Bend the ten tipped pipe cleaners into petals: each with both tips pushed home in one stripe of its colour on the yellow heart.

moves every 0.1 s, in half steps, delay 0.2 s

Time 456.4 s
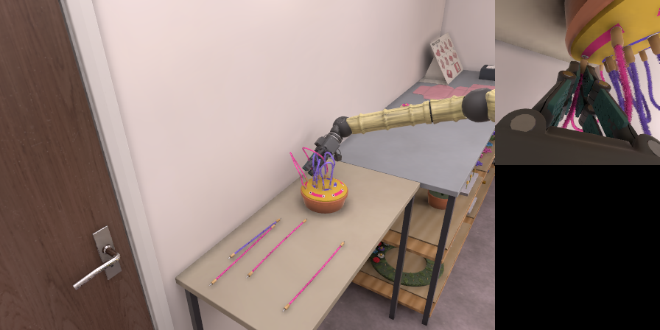C528 R548685577432548444529447420007e689623556

hold
R507522487
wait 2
R504510493e499506499
R501500499500498494519e496502499
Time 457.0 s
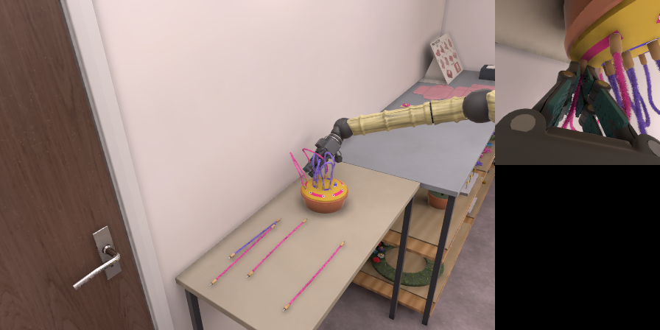C528 R548686576433548444529447420007e689623556

R501498501e494498500
hold
hold
R500498500
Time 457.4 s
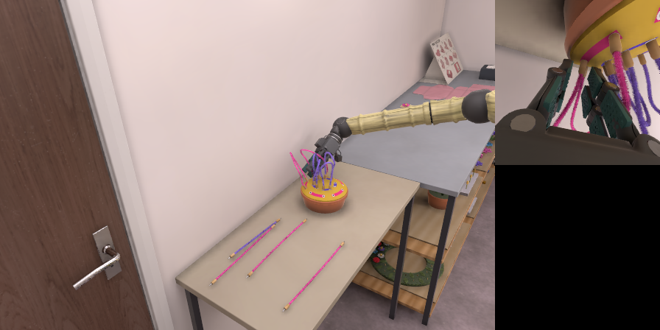C528 R549686577434550443528446420026e689624556

R510488507
R523476520
R534464528
R537456531503498500500
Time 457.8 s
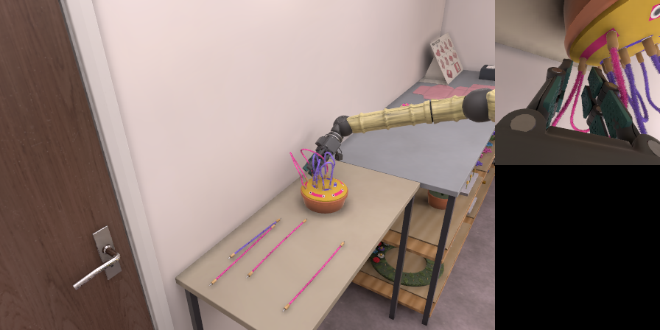C528 R551683579434550444528447420026e691622556

R539448532508496497500
R536444532514494494514
R526440520521492493500
R510440504524490493500
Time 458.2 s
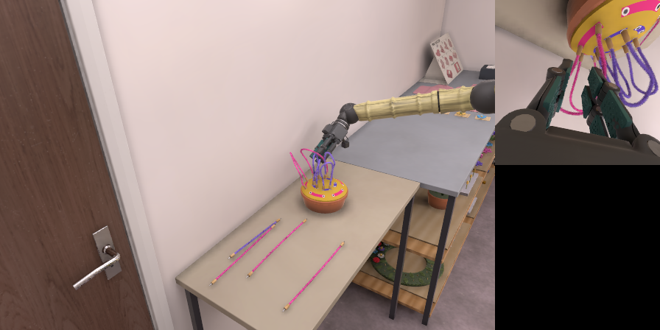C528 R560673586437554445529451418029e697614559

R487448479525490491500
R464456457525490491500
R446464438523490491500e467468502
R436470429520490491500
